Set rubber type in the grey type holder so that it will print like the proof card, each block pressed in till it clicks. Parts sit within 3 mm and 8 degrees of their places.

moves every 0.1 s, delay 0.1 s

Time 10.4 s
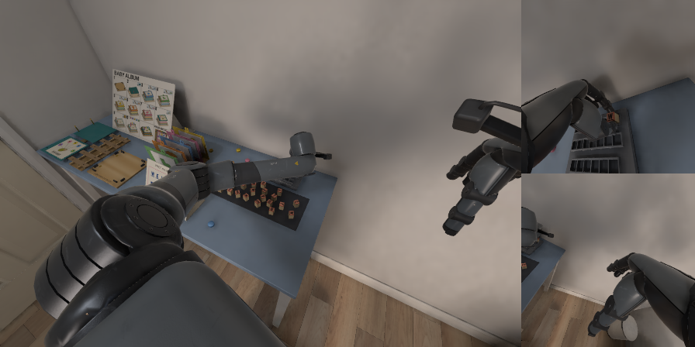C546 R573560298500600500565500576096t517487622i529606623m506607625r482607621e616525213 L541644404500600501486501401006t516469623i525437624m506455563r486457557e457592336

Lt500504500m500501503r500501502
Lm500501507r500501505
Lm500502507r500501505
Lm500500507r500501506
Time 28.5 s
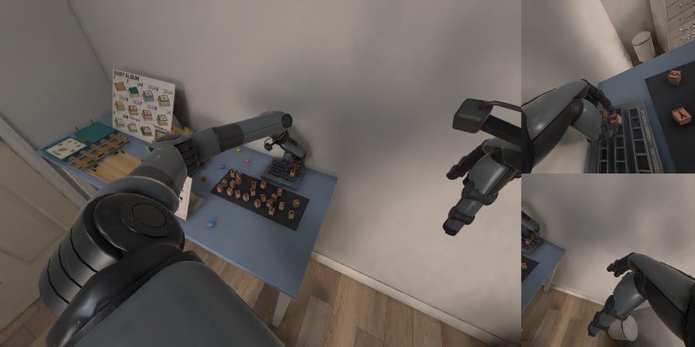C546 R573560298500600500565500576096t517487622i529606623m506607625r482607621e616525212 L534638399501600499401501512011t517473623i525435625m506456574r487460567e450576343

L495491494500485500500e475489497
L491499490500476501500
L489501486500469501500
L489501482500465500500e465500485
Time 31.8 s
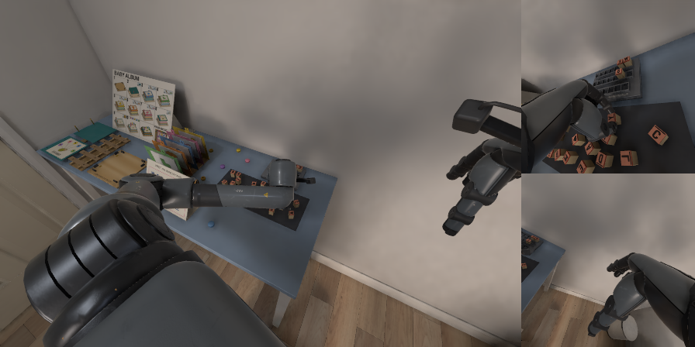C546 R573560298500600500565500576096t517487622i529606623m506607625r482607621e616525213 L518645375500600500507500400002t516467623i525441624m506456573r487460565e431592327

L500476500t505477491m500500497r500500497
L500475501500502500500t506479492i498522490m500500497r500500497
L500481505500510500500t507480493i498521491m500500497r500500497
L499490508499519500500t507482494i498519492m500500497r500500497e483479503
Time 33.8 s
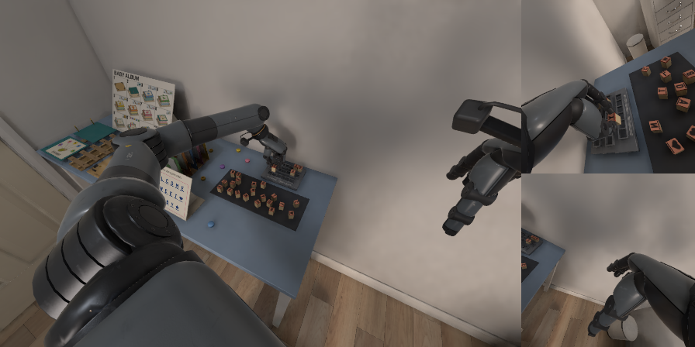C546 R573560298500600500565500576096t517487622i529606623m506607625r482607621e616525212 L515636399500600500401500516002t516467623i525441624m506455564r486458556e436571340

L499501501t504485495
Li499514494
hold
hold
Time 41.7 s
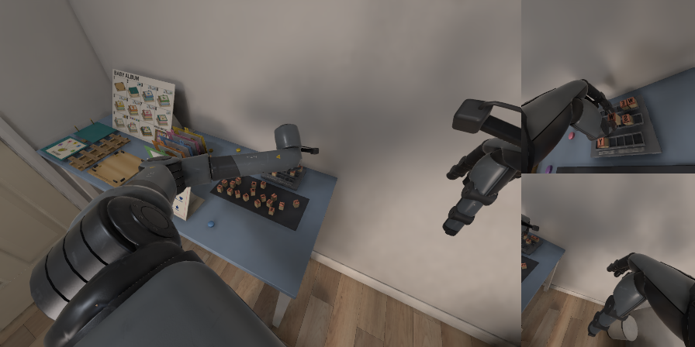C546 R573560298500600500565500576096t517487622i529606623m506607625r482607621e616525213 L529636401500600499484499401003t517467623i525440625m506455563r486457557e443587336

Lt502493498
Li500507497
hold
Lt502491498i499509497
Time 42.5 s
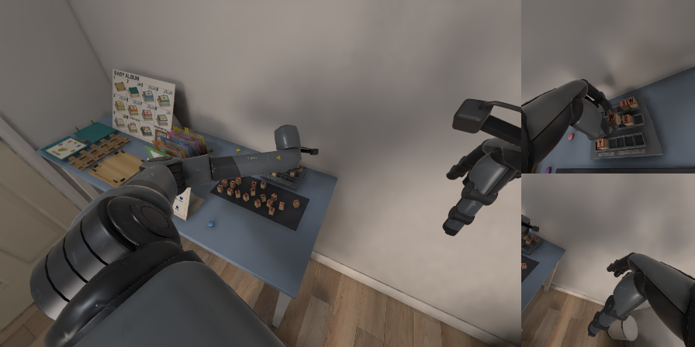C546 R573560298500600500565500576096t517487622i529606623m506607625r482607621e616525213 L529636401500600500484500401002t517467623i525441624m506455563r486457557e443587336

L499503500501501497500t502489497i499511496
L499508500t502490497i499510497
L499511500500500499500t502491497i499509497
L500512499t502492498i499508497
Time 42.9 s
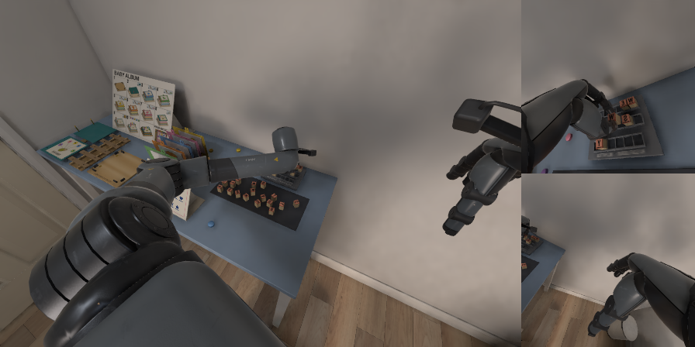C546 R573560298500600500565500576096t517487622i529606623m506607625r482607621e616525213 L529639401502600501483501401002t517467623i525440625m506455563r486457557e442589334

L500510500t502494498
L500508500i499507498
L500506500t502493498i499508498
L500504500t502490497i499510497
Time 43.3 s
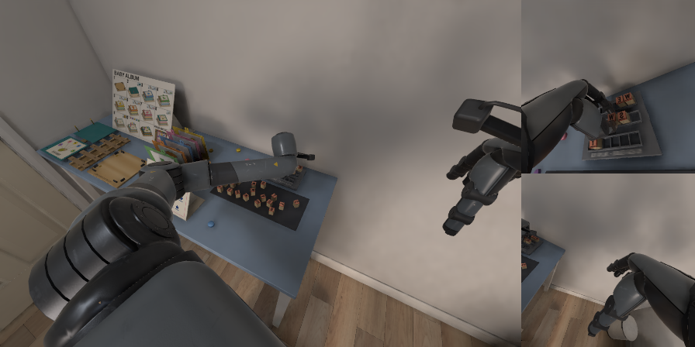C546 R573560298500600500565500576096t517487622i529606623m506607625r482607621e616525213 L529643401503600501483501401003t517467623i525440625m506455563r486457557e442590334

hold
Li499509497
Lt502492498i499508497
Lt502494499i500506498
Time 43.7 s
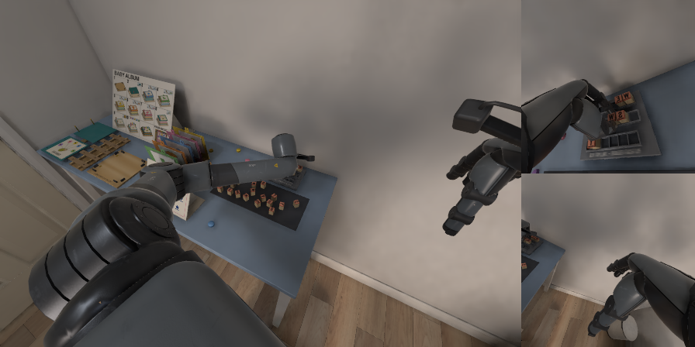C546 R573560298500600500565500576096t517487622i529606623m506607625r482607621e616525213 L529643401503600501483501401003t517467623i525441625m506455563r486457557e442590334

Lt501498499i500502499
Lt500500499i500499500
Lt500501500i500499500
Lt500502500i500498500
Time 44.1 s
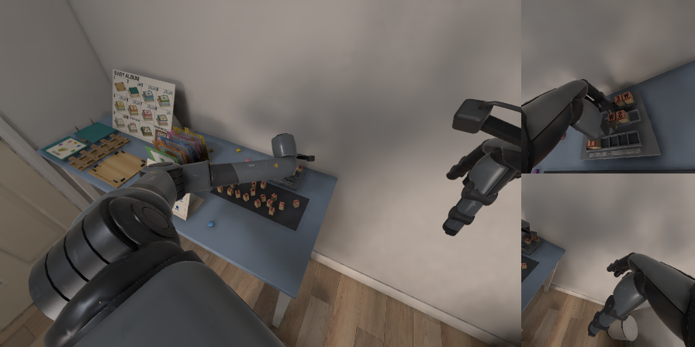C546 R573560298500600500565500576096t517487622i529606623m506607625r482607621e616525213 L529643401503600501483501401005t517468623i525439625m506455563r486457557e442590334

Lt500502500i500498500
Lt500504500i500496500
Lt500503500i500496500m500501503r500501502
Lm500501507r500501505
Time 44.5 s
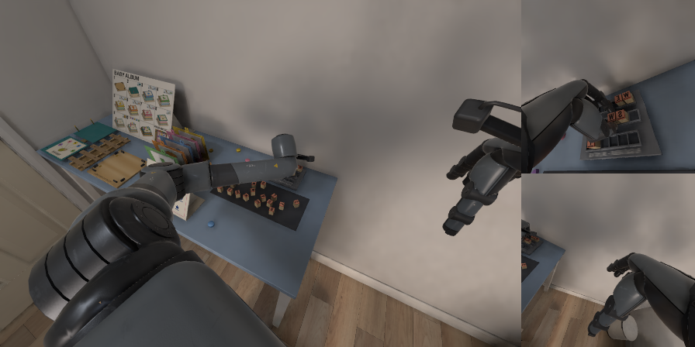C546 R573560298500600500565500576096t517487622i529606623m506607625r482607621e616525213 L529643401503600501483501401009t517472623i525436625m506455563r486457557e442590334

Lm500502507r500501505
Lm500500506r500501506
Lm500499505r500501505
L500499499m500499504r500501504
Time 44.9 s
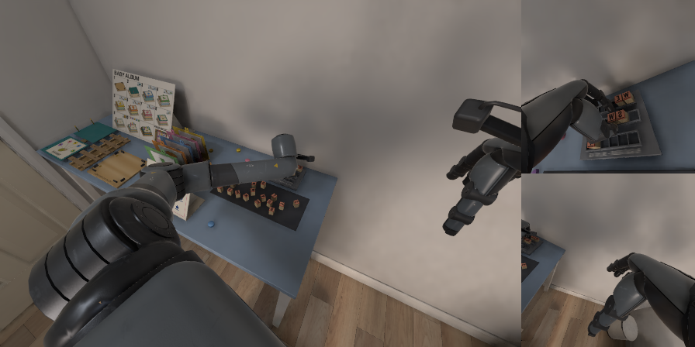C546 R573560298500600500565500576096t517487622i529606623m506607625r482607621e616525213 L529643401503600501483501401011t517473623i525434625m506457571r487459563e442590334

Le498496502
L499498500r500500501
R500500500 L500494501
L500490500
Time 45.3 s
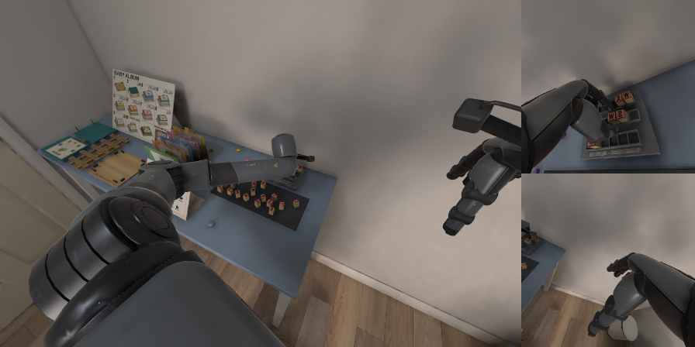C546 R573560298500600500565500576096t517487622i529606623m506607625r482607621e616525213 L529642401503600501483501401011t517473623i525434625m506456575r487460566e442589334

L500484500
L499481499500502500500
L497486495500510500500
L495495489500520500500
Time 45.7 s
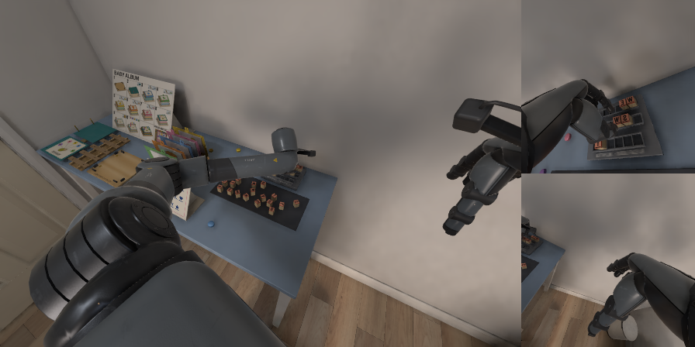C546 R573560298500600500565500576096t517487622i529606623m506607625r482607621e616525213 L528636400503600501480501402011t517473623i525434625m506456575r487460566e439586335

L492500484500531500500
L490500480499538500500
L489499478499541500500
L490499479500541500500
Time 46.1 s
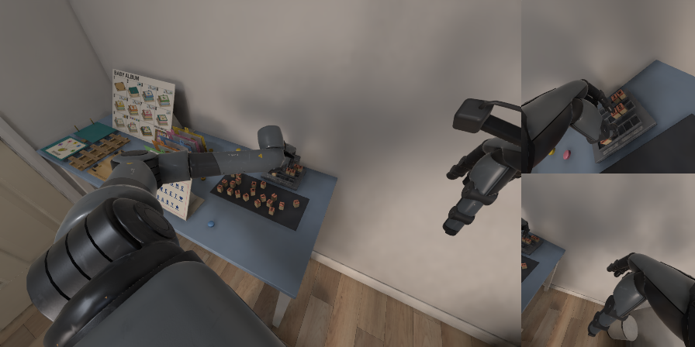C546 R573560298500600500565500576096t517487622i529606623m506607625r482607621e616525213 L525635393502600499437501423011t517473623i525434625m506456575r487460566e427576333

L491499479500541500500
L490499479500541500500
L490499479499541500500
L491500479499541500500
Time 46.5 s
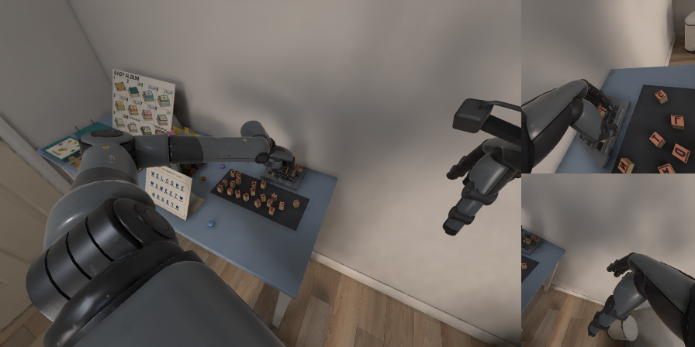C546 R573560298500600500565500576096t517487622i529606623m506607625r482607621e616525213 L520636383500600500404500474011t517473623i525434625m506456575r487460566e422565334

L492499478500542499500
L491500478499541500500
L492503481499535500500
L495506485499527500500
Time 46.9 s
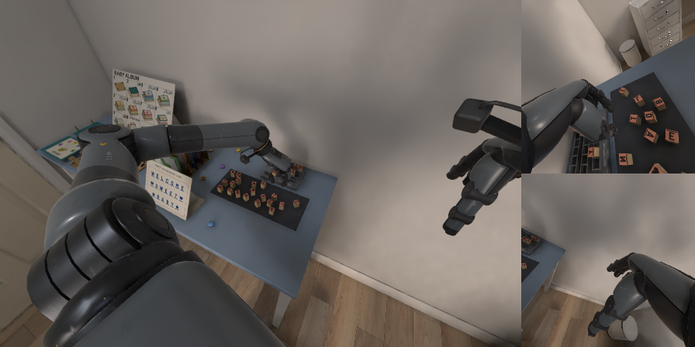C546 R573560298500600500565500576096t517487622i529606623m506607625r482607621e616525213 L516636374500600500406500534011t517473623i525434625m506456575r487460566e425567335

L496507489499515500500
L496507492
L498505495
L499502498
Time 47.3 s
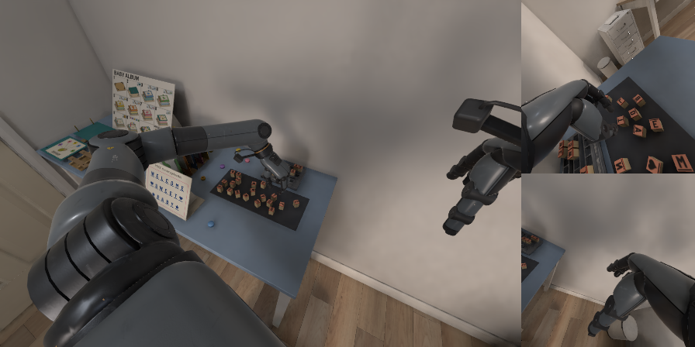C546 R573560298500600500565500576096t517487622i529606623m506607625r482607621e616525213 L514639370500600500414500551011t517473623i525434625m506456575r487460566e426569335

hold
hold
hold
L501507499500501500500
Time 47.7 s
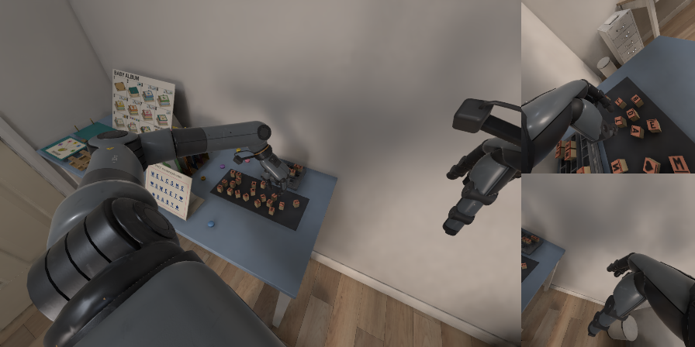C546 R573560298500600500565500576096t517487622i529606623m506607625r482607621e616525213 L514639370500600500414500550011t517473623i525434625m506456575r487460566e425569335

L501514499
L501515499
L500512500t500499500i500503500e503502501
L500508499t500496500i500505500
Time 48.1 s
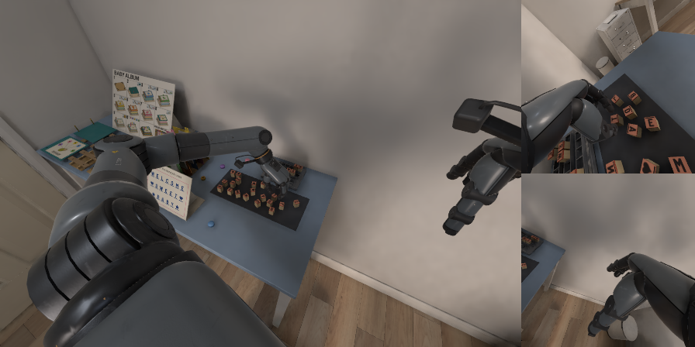C546 R573560298500600500565500576096t517487622i529606623m506607625r482607621e616525212 L515645369500600499414501551011t517473623i525435625m506456575r487460566e427572335

L500503500501500500500
Li500504500
Lt500497500
Li500504499
L500498500t502487496i499514494m500500498r500500498
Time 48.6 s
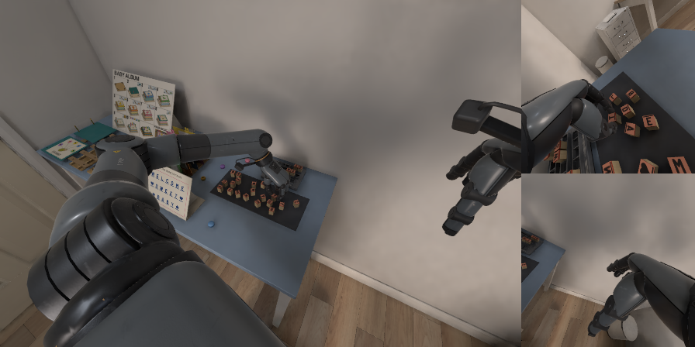C546 R573560298500600500565500576096t517487622i529606623m506607625r482607621e616526213 L515646369500600500414500551005t517469623i525439625m506456575r487460566e427572335

L500491500t503478491i498523489m500500497r500500497
L500483500t503480492i499519491m500500497
L500477500t503481493m500500497r500500497
L500475502500499500500t505482494m500500497r500500497
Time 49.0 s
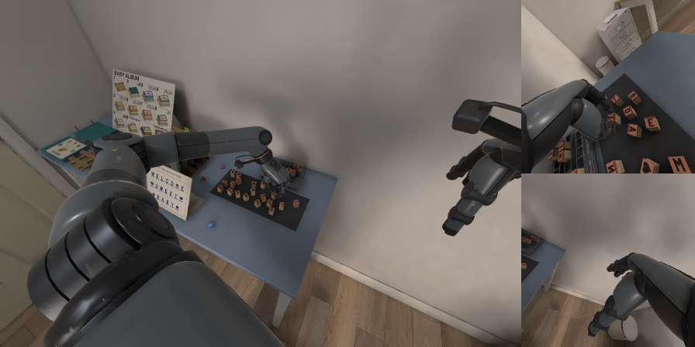C546 R573560298500600500565500576096t517487622i529606623m506607625r482607621e616526212 L515641369500600500414500551001t515466622i525442624m506456572r487460563e426569335

L501480513500496500500m500500497
L502487527500492500500i499518492m500500497r500500497
L503494541499489500500t505483495i498517493m500500497
L504498550500486500500t505484495m500500497r500499497
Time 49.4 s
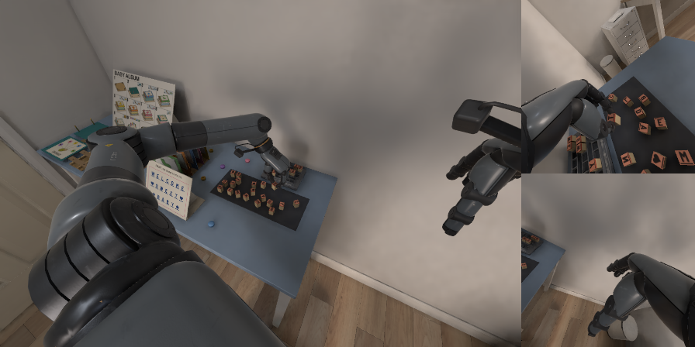C546 R573560298500600500565500576096t517487622i529606623m506607625r482607621e616526213 L515633378500600500410500544001t515467622i525442624m506456568r487460560e429569337

L504500552500485500500i499516493m500500497
L503500551501485500500t505485495i498516494
L503502544501487501500t505486496i499515495m500499498r500499499
L502504535501489501500t505487496i499514495
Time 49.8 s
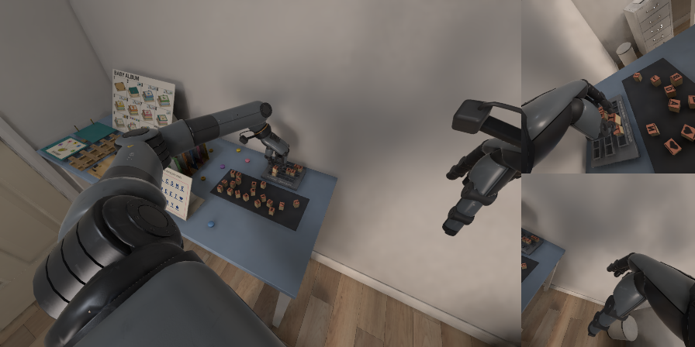C546 R573560298500600500565500576096t517487622i529606623m506607625r482607621e616525212 L517633400500600499403500523001t515467622i525441624m506456564r487459558e441572341

L501505522501494500500t505488497i499513495r500499499
L501506512t504490497i499511495
L500504505t503491497i499510496
L500502501t503491498i499508497
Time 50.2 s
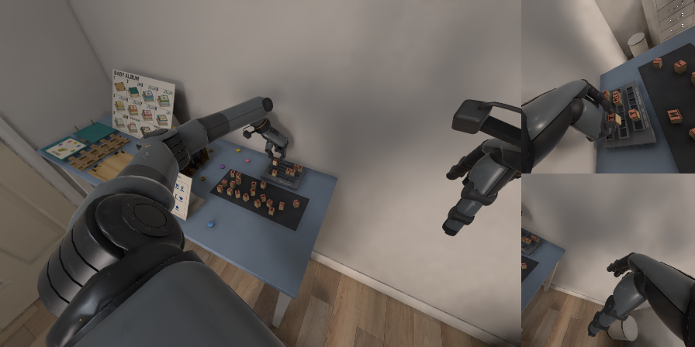C546 R573560298500600500565500576096t517487622i529606623m506607625r482607621e616525212 L518636408500600499401500516003t517468623i525442624m506455563r486458557e447574343

L500501500t503489497i499510496
Lt503487496i499513495
hold
Lt503486496
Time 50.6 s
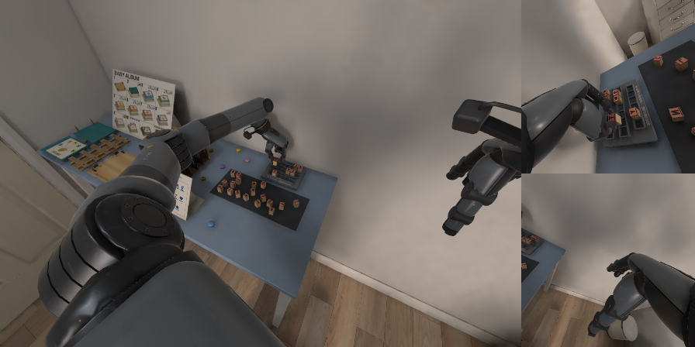C546 R573560298500600500565500576096t517487622i529606623m506607625r482607621e616526213 L518636408500600500401500516003t517468623i525442624m506455563r486458556e447574343

hold
hold
L501502499499499500500
L503504499
L502508499499499500500
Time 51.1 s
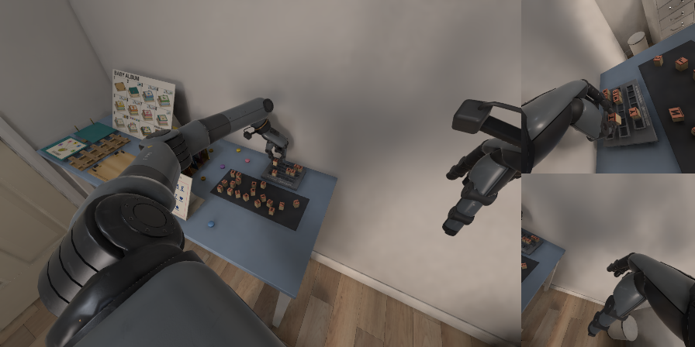C546 R573560298500600500565500576096t517487622i529606623m506607625r482607621e616526213 L518637408500600499401500515003t517467623i525441624m506455563r486458556e447574343

L501511499
L500511500t503488496e503501500
L500510500
L500508500
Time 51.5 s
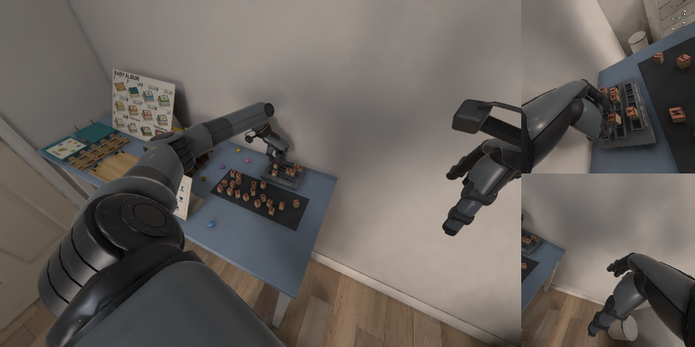C546 R573560298500600500565500576096t517487622i529606623m506607625r482607621e616525213 L518641408500600498401500515003t516467623i525441624m506455563r486458556e449575343

L500506500
L500503500
Lt503486496
hold
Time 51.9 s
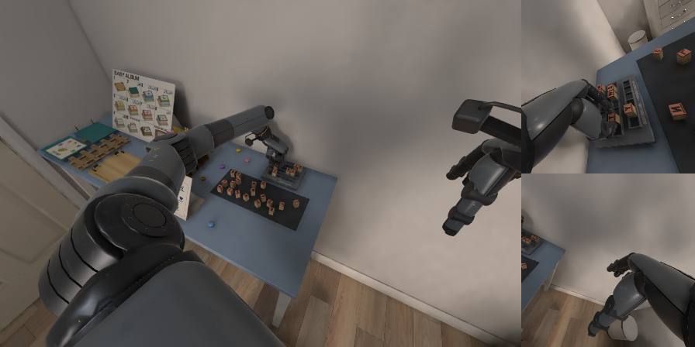C546 R573560298500600500565500576096t517487622i529606623m506607625r482607621e616525213 L518643408500600498401500515003t516467623i525441624m506455563r486458556e449576343

hold
Lt502493498i500507498
Lt500501500i500501500
Li500499500
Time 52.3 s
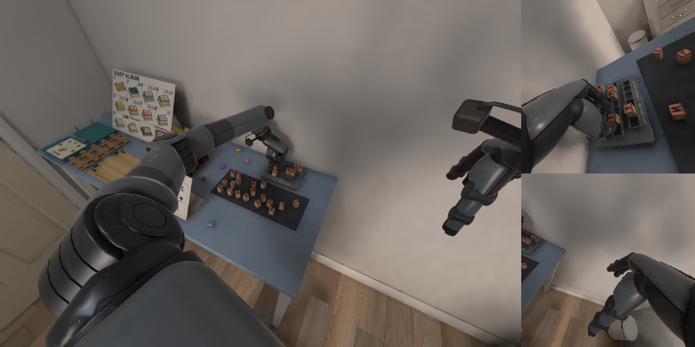C546 R573560298500600500565500576096t517487622i529606623m506607625r482607621e616526213 L518643408500600499401500515003t516467623i525441625m506455563r486458556e449576343

Lt500502500i500499500
Lt500502500i500498500
Lt500503500i500497500
hold
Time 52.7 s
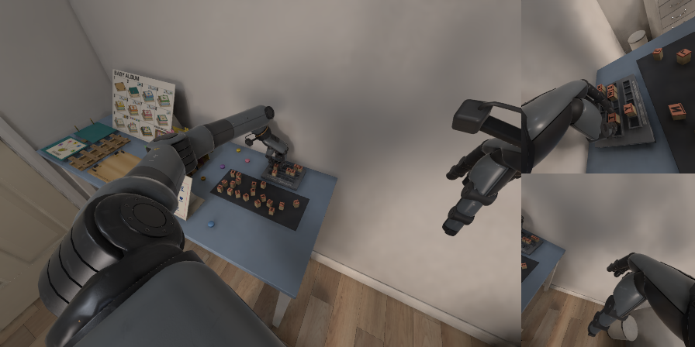C546 R573560298500600500565500576096t517487622i529606623m506607625r482607621e616526213 L518643408500600499401500515007t516470623i525439625m506455563r486458556e449576343

Lt501501500i501497500m500501504r500501504
Lt501501500i500497500m500500506r500502506
Lm500500506r500502507
Lm500500506r500501505
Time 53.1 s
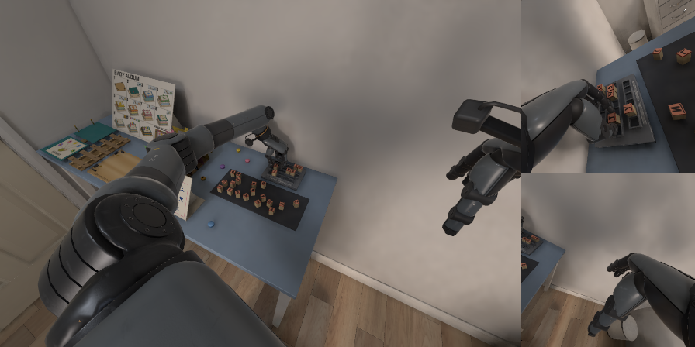C546 R573560298500600500565500576096t517487622i529606623m506607625r482607621e616525213 L518643408500600499401500515010t517472623i525435625m506455568r487459561e449576343

Lm500501505r500500504
Lt500501501m500501504
L500499500
L500496500r500500501
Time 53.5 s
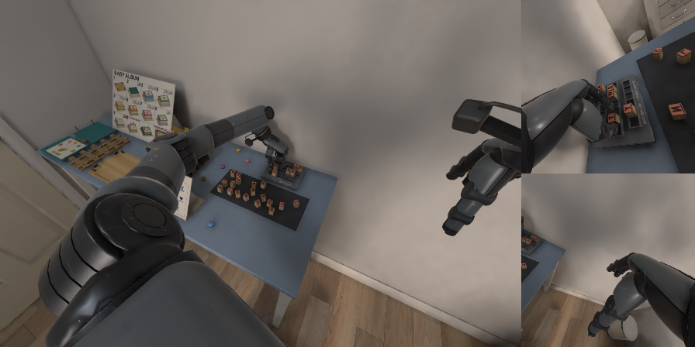C546 R573560298500600500565500576096t517487622i529606623m506607625r482607621e616525213 L518643408500600498401500515011t517473623i525434625m506456574r487460566e449576343

L500493500
L500488500
L500482500
L492482497500501500500
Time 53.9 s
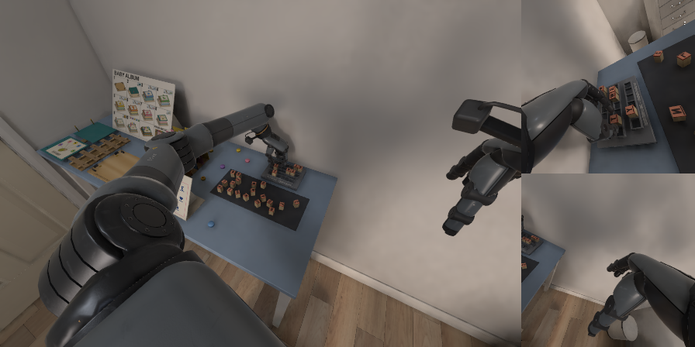C546 R573560298500600500565500576096t517487622i529606623m506607625r482607621e616526213 L518639408500600499401500515011t517473624i525434625m506457574r487460567e448574343

L480491491500503500500
L465498484500505500500
L453500480500506499500
L447500477500507499500e456484483
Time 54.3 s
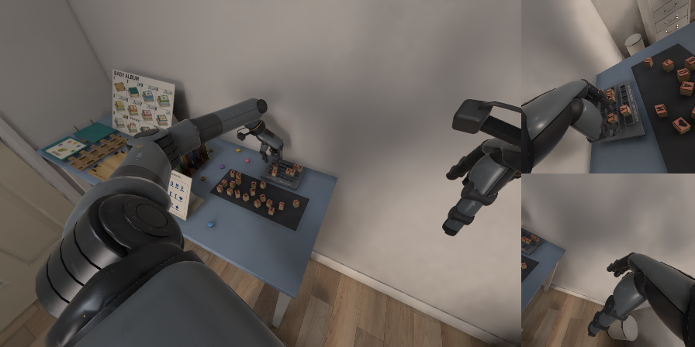C546 R573560298500600500565501576096t517487622i529606623m506607625r482607621e616526212 L507636403500600499402500520011t517473624i525434625m506457574r487460567e433571339

L446500476500507500500e460478483
L451501478500507500500
L460505482500506500500
L471507487499504500500
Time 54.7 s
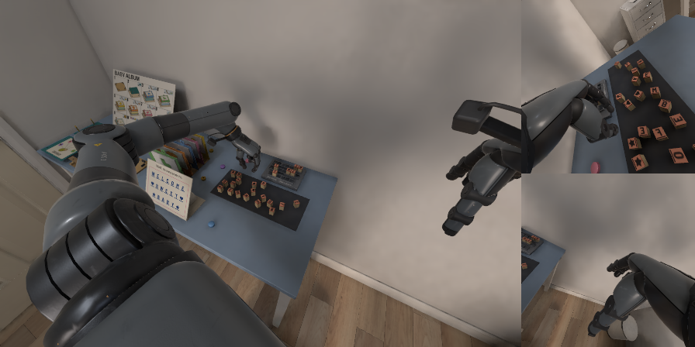C546 R573560298500600500565500576096t517487622i529606623m506607625r482607621e616526213 L486636394500600501405500530011t517473624i525434625m506457574r487460567e419563332

L483507493
L492506497
L497504499500500501500
hold
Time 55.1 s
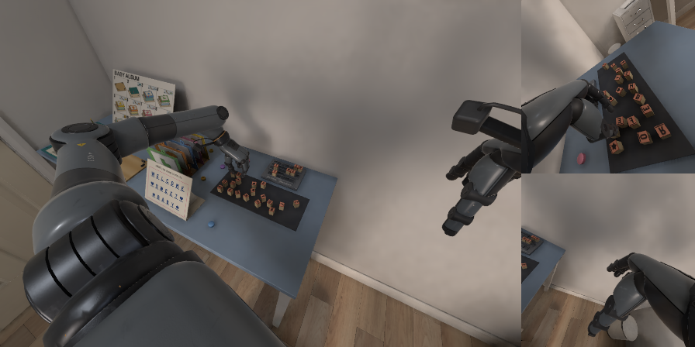C546 R573560298500600500565500576096t517487622i529606623m506607625r482607621e616526212 L479639391501600500405501532011t517473624i525434625m506457574r487460567e417562330

hold
hold
hold
L501506499500501500500
